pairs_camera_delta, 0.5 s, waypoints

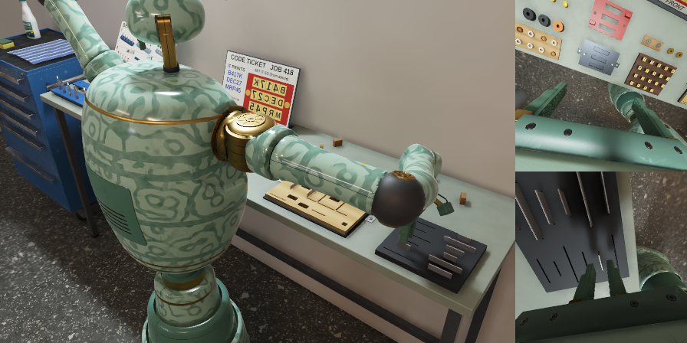R 369 159 1129, 3 84 54, -66 42 -62, 20. L -340 -410 1514, 4 84 54, 83 28 -49, 110. Base. Camera 1692, -3 -84 -54

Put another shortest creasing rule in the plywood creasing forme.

R: position x=+1 y=+19 z=+13 rotation rx=+0.1 ry=+0.1 rz=-0.2 | L: position x=+0 y=+0 z=+0 | base forward=+0 left=+0 turn_left=+0.0
